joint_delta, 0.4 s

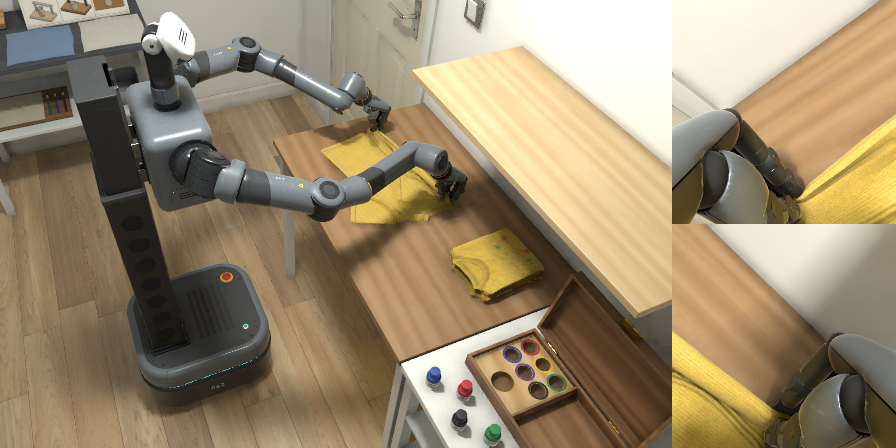R joints 63 37 -53 52 58 -52 19, 792 -238 30, -2 0 -100, 99 15 -2, 0, tips 17 35 124, 24 52 125, 6 51 125, -13 48 121. L joints 73 43 -82 76 50 -56 71, 745 139 31, 1 -1 -100, -99 -13 -1, 0, tips 15 -37 124, 24 -50 125, 6 -50 125, -13 -48 121. Torso joints 512. Base. Camera -90 -1329 1300, 29 63 -72, 92 -40 3

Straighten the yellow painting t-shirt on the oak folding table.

R514482499463509506482546t500477499i503528499m500528499r498527500 L502492501482505505490545t503524500i503469500m500475500r498470500 B500500500
